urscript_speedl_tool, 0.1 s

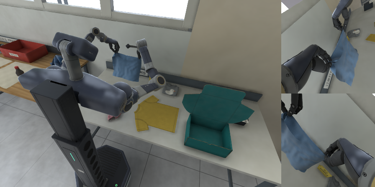R 11 592 1148, 0 98 21, 3 -21 98, 0, tips 15 40 122, 21 53 124, 4 57 124, -13 52 121, -28 54 109. L -201 580 1218, 19 98 6, -92 21 -35, 0, tips 15 -41 123, 21 -54 125, 4 -55 125, -12 -51 122, -28 -52 109. Base. Camera 923, 2 66 75, 100 -4 0

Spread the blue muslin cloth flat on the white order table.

speedl(in_tool([-0.014, 0.020, 0.206, 0.00, 0.00, 0.00]), a=5) # right
rq_move(255) # right
set_thumb([0.000, 0.000, 0.000]) # right
set_index([0.000, 0.000, 0.000]) # right
set_middle([0.000, 0.000, 0.000]) # right
set_ring([0.000, 0.000, 0.000]) # right
set_little([0.000, 0.000, 0.000]) # right
speedl(in_tool([-0.055, -0.001, 0.207, 0.01, -0.02, 0.00]), a=5) # left
rq_move(255) # left
set_thumb([0.000, 0.000, 0.000]) # left
set_index([0.000, 0.000, 0.000]) # left
set_middle([0.000, 0.000, 0.000]) # left
set_ring([0.000, 0.000, 0.000]) # left
set_little([0.000, 0.000, 0.000]) # left
set_base([0.006, 0.000, 0.00])
